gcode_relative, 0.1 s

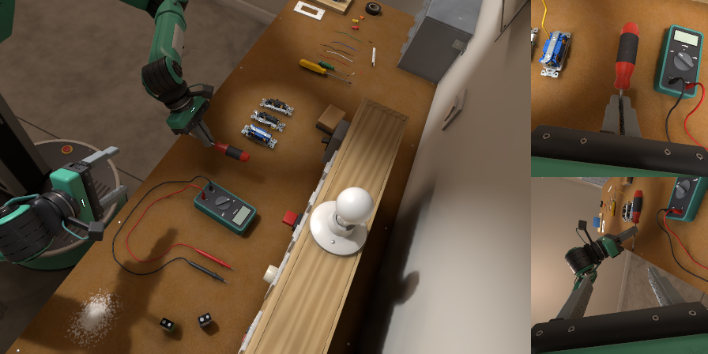R 633 -116 224, 8 94 -34, 32 -35 -88, 80. L 699 133 89, 57 3 -82, 1 -100 -3, 4. Camera 994 -384 895, -12 52 -85, 89 43 14

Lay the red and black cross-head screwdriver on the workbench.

T1 G91 G1 X0.0 Y-0.1 Z0.0
T2 G91 G1 X4.8 Y-0.5 Z-6.6 A-0.3 B1.3 C3.5 S0.0
